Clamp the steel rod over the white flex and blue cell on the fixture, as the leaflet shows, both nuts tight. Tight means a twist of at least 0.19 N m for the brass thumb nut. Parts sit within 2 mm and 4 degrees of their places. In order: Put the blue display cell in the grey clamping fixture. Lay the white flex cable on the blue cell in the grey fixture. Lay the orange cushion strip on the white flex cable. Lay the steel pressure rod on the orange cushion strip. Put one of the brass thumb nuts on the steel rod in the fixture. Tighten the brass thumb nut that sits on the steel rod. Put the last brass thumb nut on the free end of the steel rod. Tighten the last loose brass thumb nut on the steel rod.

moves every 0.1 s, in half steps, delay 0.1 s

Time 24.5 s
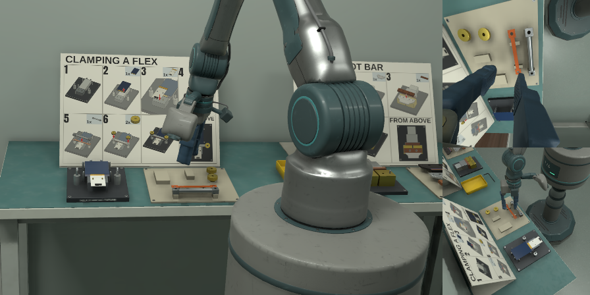C520 R490662656486599504479501402038e522519603

R590526517474446478500
R575542510479454481500
R550548502487468487500
R527544497493484493500
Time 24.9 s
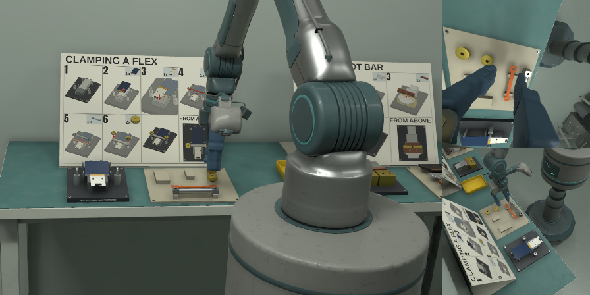C520 R505667659499599486511486402038e526527613

R509528495499494496500
R501512496
R498502498
hold
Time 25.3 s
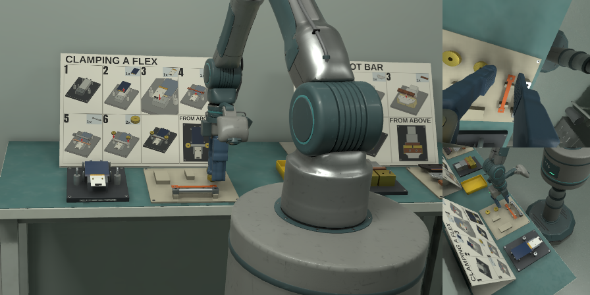C520 R509674658503598483519482403038e526532617

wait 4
R500498498
hold
hold
R501508496500500500483
R503518495
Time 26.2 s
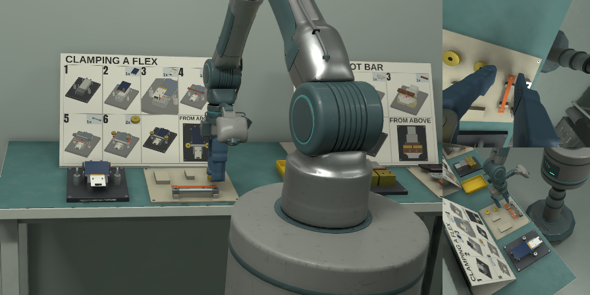C520 R509674658503598483519483403038e525532617

R503524495
R503522495
R503518495
R501514494
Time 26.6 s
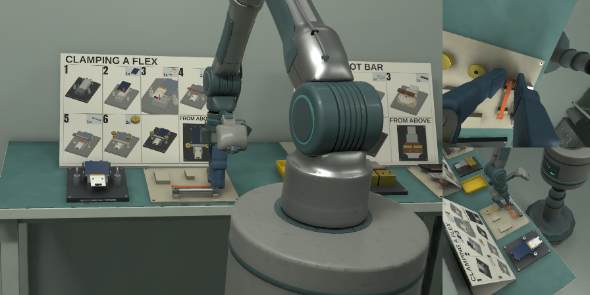C520 R509679658504598483518482403021e525535619

R501510496
R500506498
hold
hold
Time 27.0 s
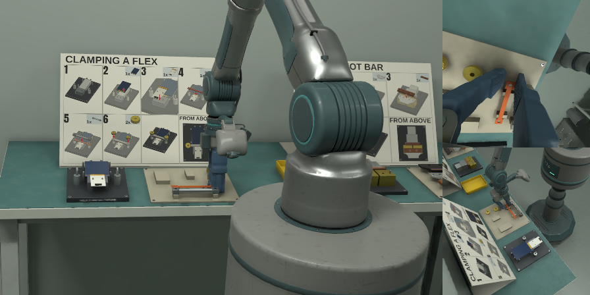C520 R509682657504598483519482403021e524537620

hold
R502498498500502500489
hold
hold
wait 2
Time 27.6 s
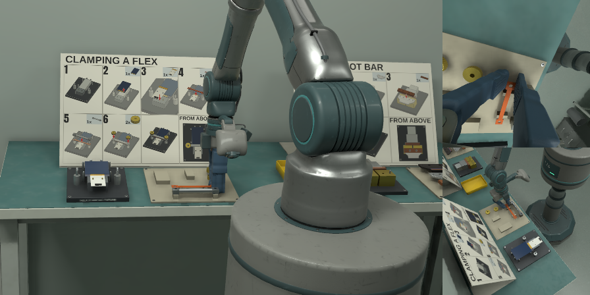C520 R509682657503598483518482403015e524537620

R500498498500500500494
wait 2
R500478502
R499456506
R496426509
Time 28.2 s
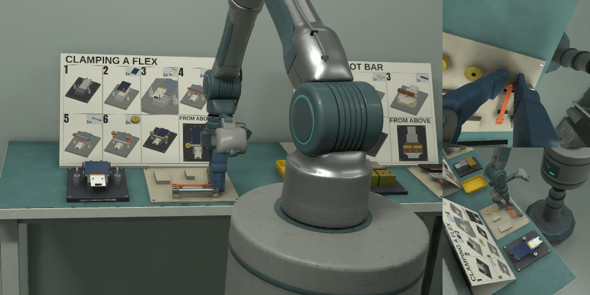C520 R509679658503598483518482403015e525536620

R486414510500498500500
R450424505
R411450497498498500500
R384478490496498497500
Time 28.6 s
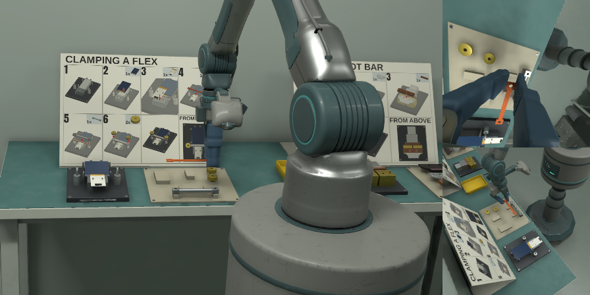C520 R503664659503598483518483403015e525528613

R376492486
R377498483
R378496485
R378500485501500504500
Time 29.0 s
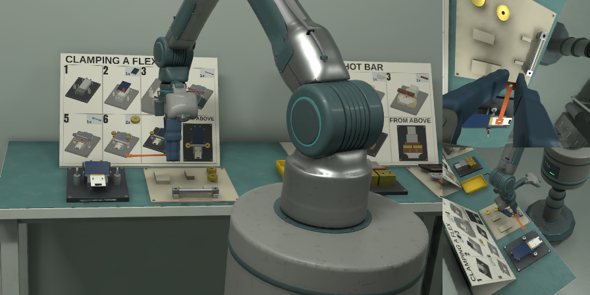C520 R481663658506598482519481404015e512532610

R380504486
R395514487
R415524489501502504500
R450532494
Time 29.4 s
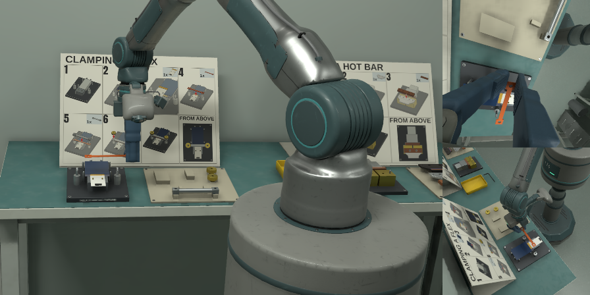C520 R455665655505598482519481404015e500540608

R480530498
R500518500
hold
hold
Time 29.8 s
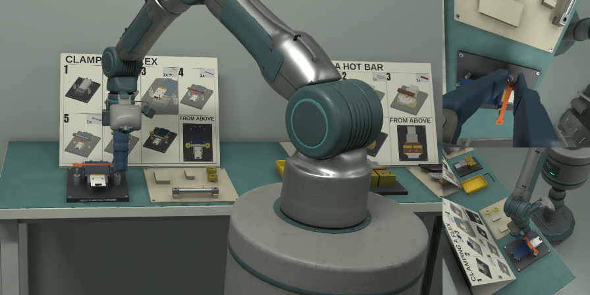C520 R450670654503598482518482403015e495545609

R502496498
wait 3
R504496499
hold
hold
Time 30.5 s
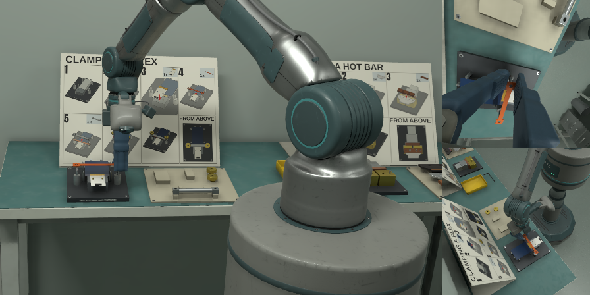C520 R450670654503598482518482403015e495545609

hold
R504500499
R504504499
R504506499
R504506499
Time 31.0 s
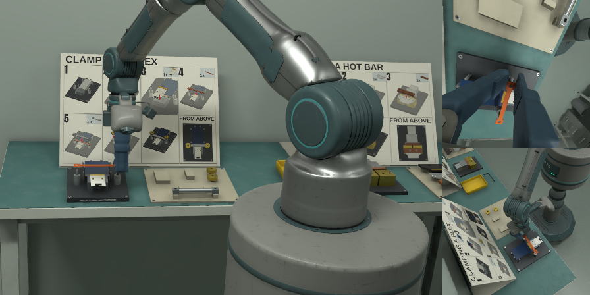C520 R450671654503598482518482403015e495545609

R502506498
R502508498
R502508498
R502508498
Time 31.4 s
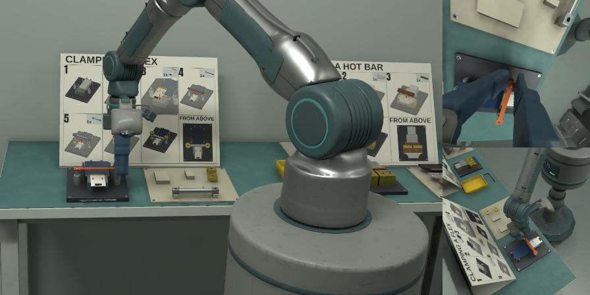C520 R450673655503598482518482403015e495547610

R502506498
R502506498
R502506498
R502508498
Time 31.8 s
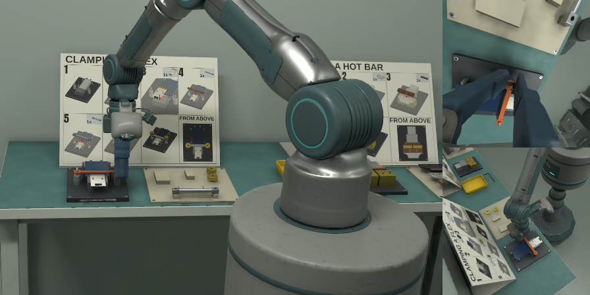C520 R450675655503598482518482403015e495548610

hold
R502500498
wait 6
R502496498500500500514
R502496498500500500505
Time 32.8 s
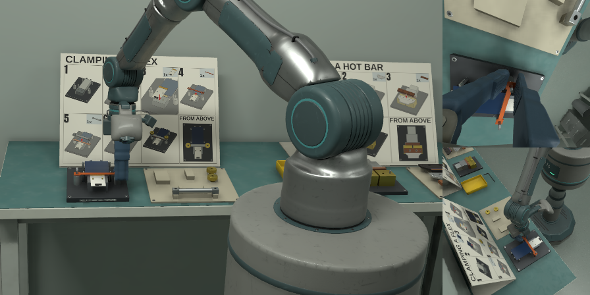C520 R450676655503598482518482403015e495549610

hold
R502498498
hold
hold
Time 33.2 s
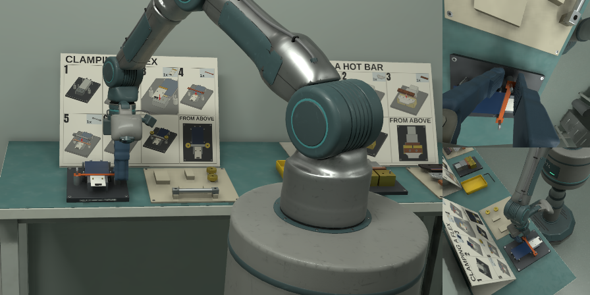C520 R450676655503598482518482403020e494549610

R502490498
R503474496
R511454496
R527434495500498498500
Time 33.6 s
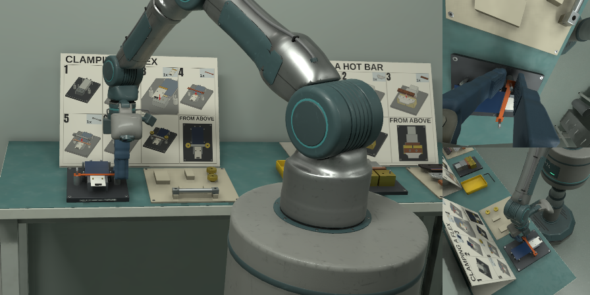C520 R450675654503598482518482403020e495548610

R552434494496498497500
R585452495495498497500
R609478496493498496500
R619490496493498496500
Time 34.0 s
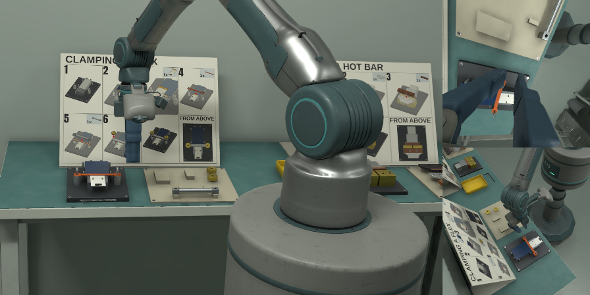C520 R460663654505598481519480404020e501537608

R620494495491500496500
R620494495493500496500
R620500495492500498500
R618506495494502499500
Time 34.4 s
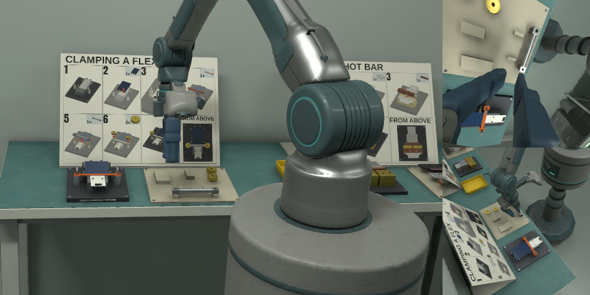C520 R484662653506597476519475405020e513531610

R610518491494502499500
R589532486496502499500
R562542484
R533540486498502500500
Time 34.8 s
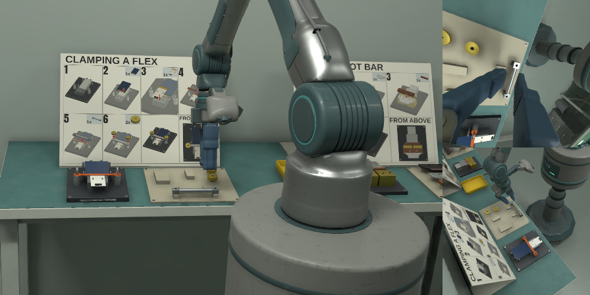C520 R503665652506596472519472406020e524529614

R515528489
R505514493
hold
hold
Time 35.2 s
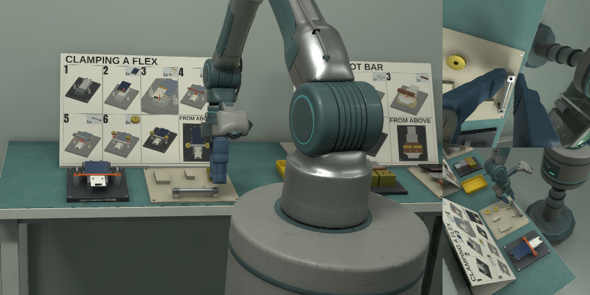C520 R510672649505595471518470406020e525532617

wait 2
R498498498
hold
R498498498
hold
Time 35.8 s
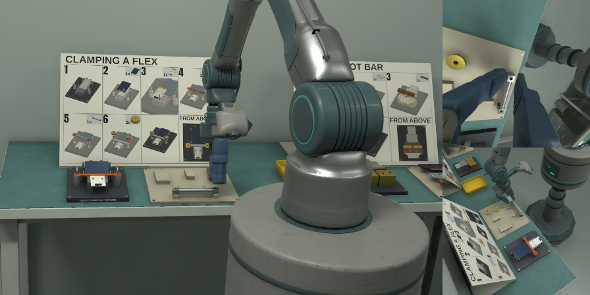C520 R509672649505596471517470406020e525532617

hold
R501506496
R502516492
R504520491
R503518493
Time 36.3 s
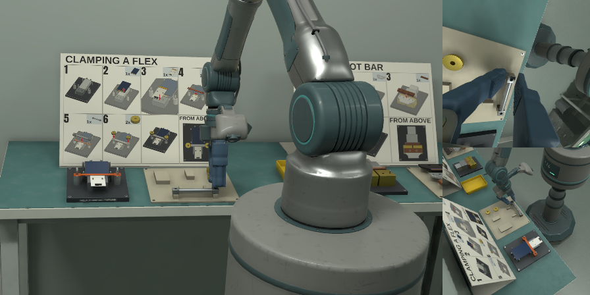C520 R509675649505596471517470406020e525533617

R503516494
R501512494502500500500
R501508494
hold
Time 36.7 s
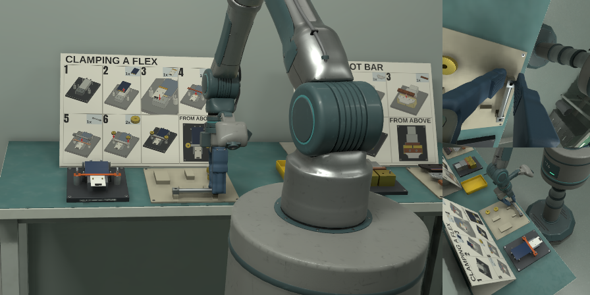C520 R509678648505596471517471406020e524535619

hold
hold
R500498500500500500486
hold
hold
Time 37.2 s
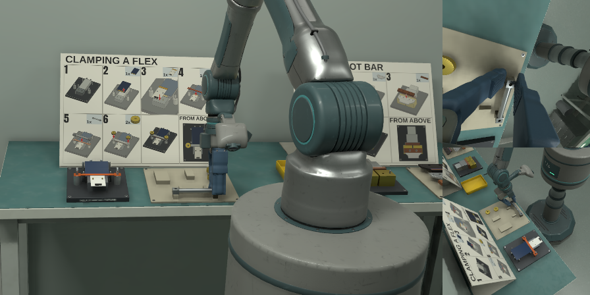C520 R509679648505596471517471406020e524535619

R503498496
hold
hold
hold
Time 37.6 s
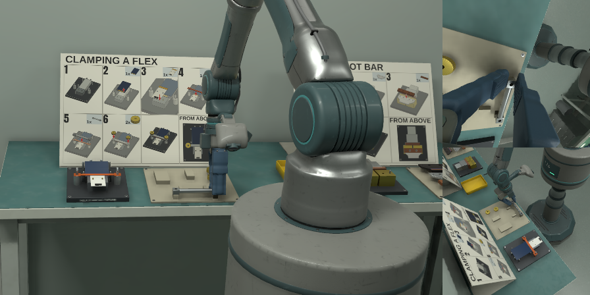C520 R510679648505596471517471406016e524535619

hold
R500482498
R500462498
R500436498
R494424499
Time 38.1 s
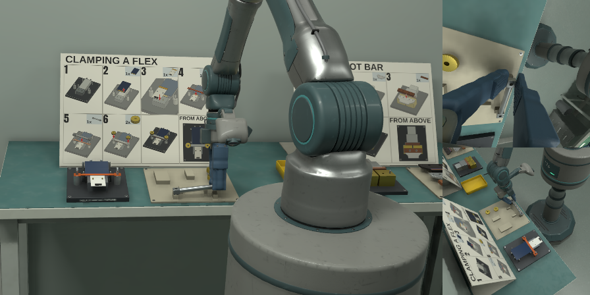C520 R509674648505596472517471406016e524533617

R463430503500498500500
R429450507498496498500
R405474508
R398490510
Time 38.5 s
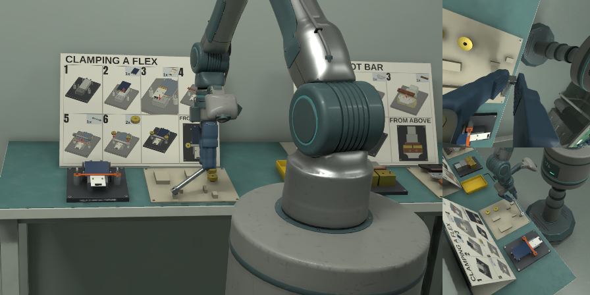C520 R500662649507596471519471406015e522526611

R398498509502500502500
R400498509
R400500509503500503500
R400500509
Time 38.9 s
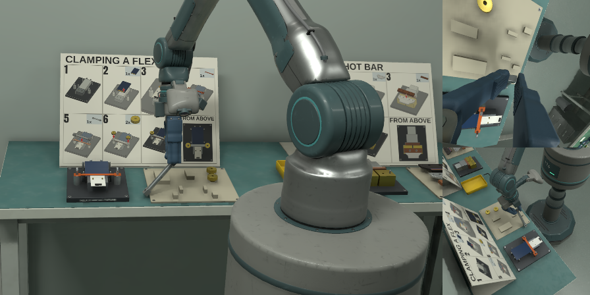C520 R479662651508596472519471406015e512532610

R398504509503502503500
R399506511
R409518506503502505500
R422530504
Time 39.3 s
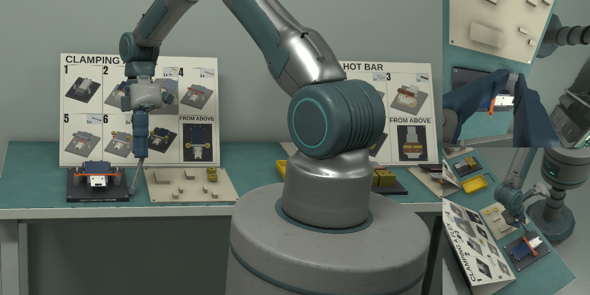C520 R459661654508596473518472406016e501540610

R449534500505502505500
R475530501
R494524501
hold
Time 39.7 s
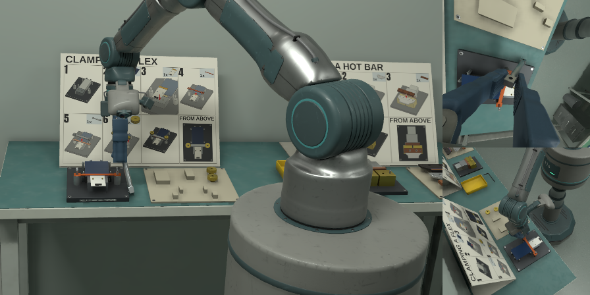C520 R449665654506596474517474405018e495547610

hold
hold
R509500498
R514488492503500505500
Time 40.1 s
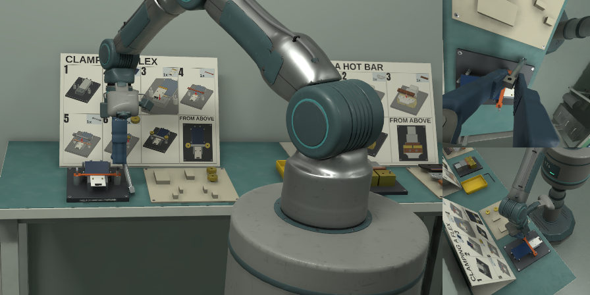C520 R449666654506596474517473405016e495548610

R523472488505500507500
R534460484504500511500
R545454480507502518500
R553462480510504524500
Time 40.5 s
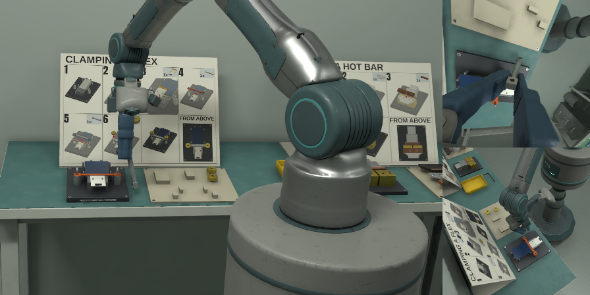C520 R453661652501597476519476405013e499540608

R559474479509504526500
R561484479508504524500
R563496479509502520500
R561502478511502518500
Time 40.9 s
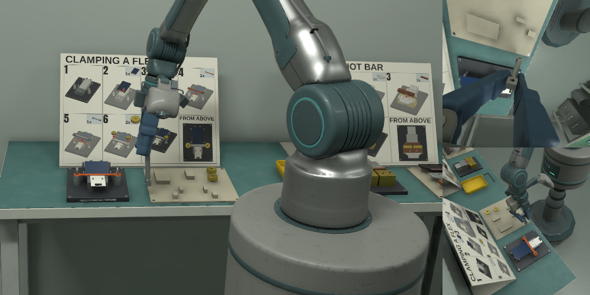C520 R465656648483597483519487403013e511525603

R556504479510502514500
R548502482510502510500
R537500488507502505500
R526500491506500503500
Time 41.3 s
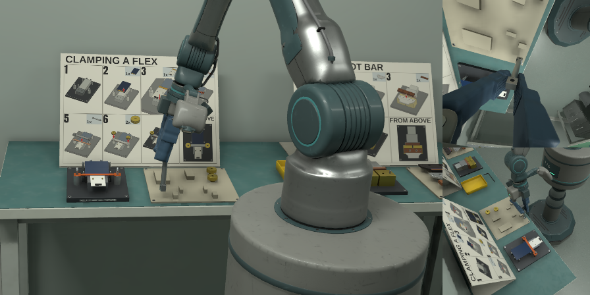C520 R475658644473596491519496402013e519518601

R513498494
hold
hold
hold
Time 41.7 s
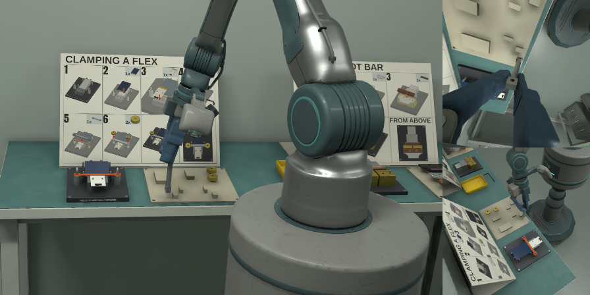C520 R477658643473596492519498402013e521517600

R502498498
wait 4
R504504499502502498500
R506510501
R510514502504500499500
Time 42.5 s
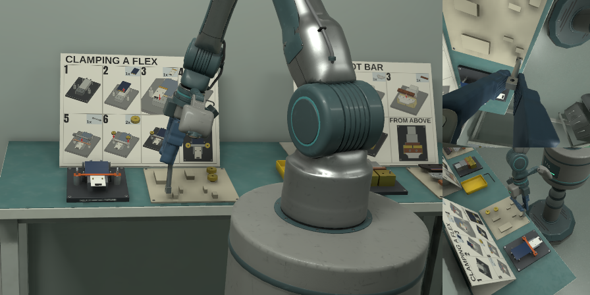C520 R478659643473596493518498402013e521517600

R513512505504500501500
R520508502
R526502501
R532502502
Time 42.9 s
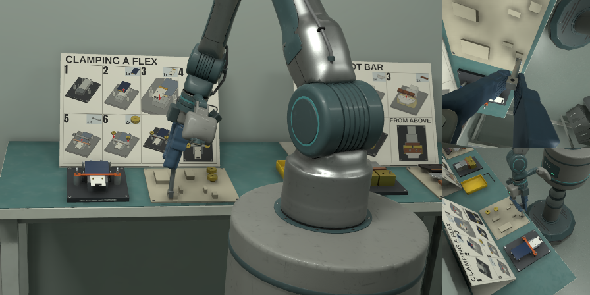C520 R480662644473596495518500402013e521518602

R534502504
R534506504
R536510505
R536514503502500498500
